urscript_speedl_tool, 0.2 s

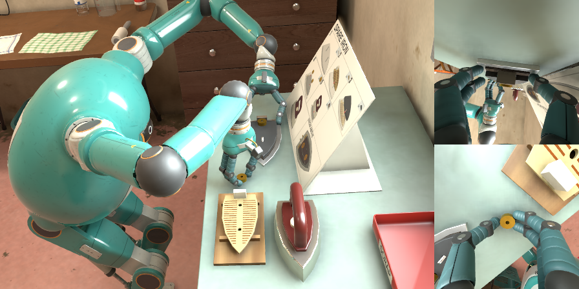R -14 814 971, 0 100 0, -80 0 -61, 21, tips 0 -20 145, 12 19 146, -12 18 146. L 55 807 1212, -13 61 -78, 99 9 -9, 76, tips 0 47 146, 12 -47 147, -12 -46 146. Base. Camera 830, -6 59 81, 100 9 0

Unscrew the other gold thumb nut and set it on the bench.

speedl(in_tool([0.000, 0.000, 0.000, 0.00, 0.00, 0.00]), a=5) # right
rq_move(212) # right
set_thumb([0.000, 0.000, 0.000]) # right
set_index([0.000, 0.000, 0.000]) # right
set_middle([0.000, 0.000, 0.000]) # right
speedl(in_tool([0.000, 0.000, 0.000, 0.00, 0.00, 0.00]), a=5) # left
rq_move(130) # left
set_thumb([0.000, 0.000, 0.000]) # left
set_index([0.000, 0.000, 0.000]) # left
set_middle([0.000, 0.000, 0.000]) # left
set_base([0.000, 0.000, 0.00])
